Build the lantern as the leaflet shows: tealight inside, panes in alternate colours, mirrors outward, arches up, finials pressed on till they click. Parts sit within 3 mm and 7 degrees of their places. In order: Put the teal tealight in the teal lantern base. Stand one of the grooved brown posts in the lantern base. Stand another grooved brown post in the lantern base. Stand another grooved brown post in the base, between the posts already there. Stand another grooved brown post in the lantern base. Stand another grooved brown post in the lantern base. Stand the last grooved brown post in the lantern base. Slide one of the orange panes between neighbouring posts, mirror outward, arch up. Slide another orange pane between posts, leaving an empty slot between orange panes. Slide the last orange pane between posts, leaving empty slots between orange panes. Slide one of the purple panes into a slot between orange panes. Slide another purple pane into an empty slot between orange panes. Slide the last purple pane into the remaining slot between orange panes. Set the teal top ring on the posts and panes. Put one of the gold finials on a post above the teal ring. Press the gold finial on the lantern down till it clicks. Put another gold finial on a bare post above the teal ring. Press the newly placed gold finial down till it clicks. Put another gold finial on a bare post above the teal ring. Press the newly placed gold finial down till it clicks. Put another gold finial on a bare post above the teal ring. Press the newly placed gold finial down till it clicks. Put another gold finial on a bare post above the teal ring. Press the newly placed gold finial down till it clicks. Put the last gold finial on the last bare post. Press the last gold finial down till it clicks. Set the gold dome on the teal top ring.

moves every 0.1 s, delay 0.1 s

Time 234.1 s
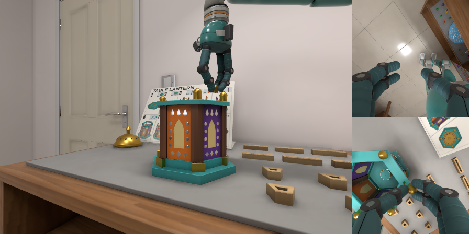C500 R523479347501599513582492556004t500489645i512510646m488510646e589441314 L402470245500600500591500542035t500527645i512475646m488475646e375442182 E475500

R499507499
R500503500
hold
hold
hold
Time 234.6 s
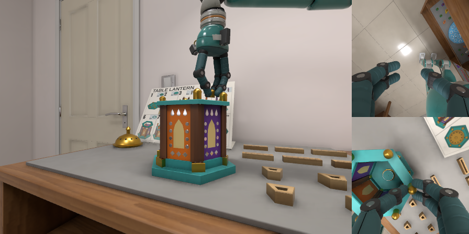C500 R522482347501599513582492556004t500489645i512510646m488510646e589441314 L402470245500600500591500542035t500527645i512475646m488475646e375442182 E475500

R501502500
R500504500
R500506499
R500506499
R500505500
R500504501
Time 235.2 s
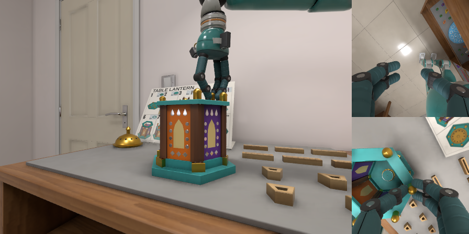C500 R522484346501599513582492556004t500489645i512510646m488510646e590442314 L402470245500600500591500542035t500527645i512475646m488475646e375442182 E475500

R500505500
R500504500
hold
hold
Rt500506498i500496499m500495498
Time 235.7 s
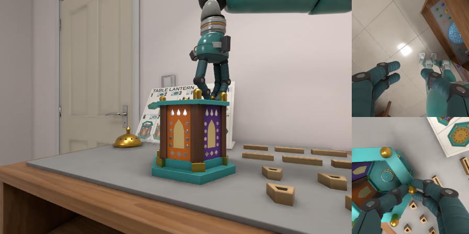C500 R522486346501599513582492556004t500489645i512510646m488509646e590443314 L402470245500600500591500542035t500527645i512475646m488475646e375442182 E475500

R500500500499500500500t500502499i500499499m500498499
R500500500498500500500t500499500i500501500m500501500
R500499500498500500500t500498500i500502500m500502500
R500499500497500500500t500497500i500503500m500503500
R499499500496500500500t500496500i500504500m500504500
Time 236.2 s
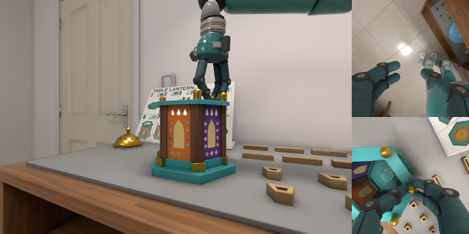C500 R522486346501599510582494556008t500487645i512512646m488511647e590443314 L402470245500600500591500542035t500527645i512475646m488475646e375442182 E475500

R499500500496500500500t500488500i500513500m500514500
R499500501496500500500t500485500i500515500m500517500
R500500500494500500500i500513500m500514500
R500502500494500501500
R500510500e500499500
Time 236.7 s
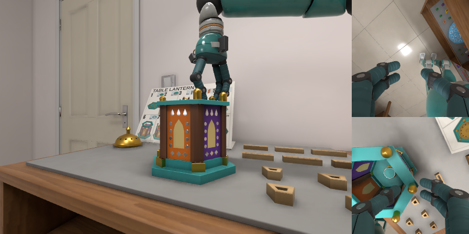C500 R522486346500600501582499557039t500471645i512527646m488528647e588443316 L402470245500600500591500542035t500527645i512475646m488475646e375442182 E475500

R500520501499500500500e502502500
R501531501
R502539501
R502535501
R502529501
